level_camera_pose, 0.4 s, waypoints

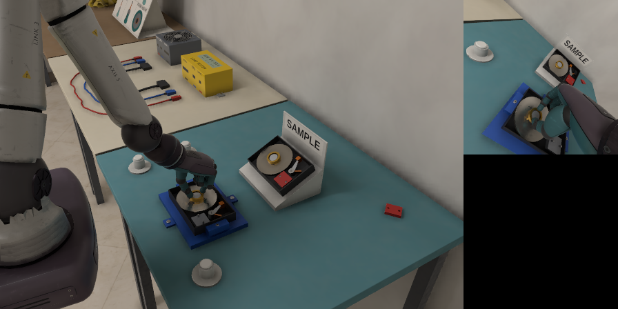R -84 622 733, 0 100 0, 85 0 53, 9, tips 17 29 124, 16 61 124, 7 45 63, -10 43 56, -22 42 51. Base. Camera 668, 0 58 82, 100 1 0
R479656433500600500585500553009t500500500i500500500m500500500r500500500l500500500 B500500500

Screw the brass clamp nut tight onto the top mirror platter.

R478657433500600500592499460000t501521493i502484494m500500501r500500499
